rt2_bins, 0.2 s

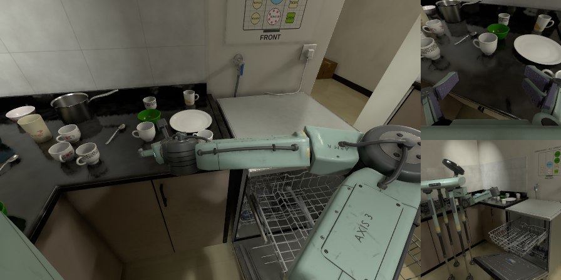R 539 431 949, 40 77 -50, 89 -47 0, 120. Base. Head 32 39. Camera 229 45 1346, 66 41 -63, 52 -85 0

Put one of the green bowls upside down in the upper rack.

0 95 150 129 131 126 147 0 128 128 128 128 128
